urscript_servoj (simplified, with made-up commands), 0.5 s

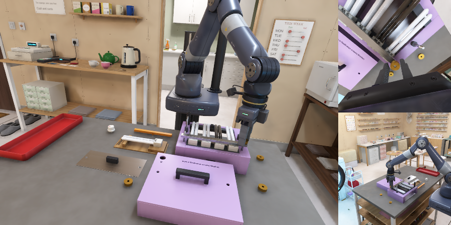R joints -27 48 74 0 58 145, 522 235 985, -1 0 -100, -88 47 0, 32. Torso joints 591. Base. Camera 1094 84 1290, -91 -16 -39, -20 98 6
servoj([-0.4701, 0.8347, 1.2954, 0.0003, 1.0170, 2.5329])
rq_move(181)
set_torso([0.591])
set_base([0.000, 0.000, 0.0000])

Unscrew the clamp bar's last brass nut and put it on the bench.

servoj([-0.4705, 0.8361, 1.2924, 0.0007, 1.0199, 2.6465])
rq_move(211)
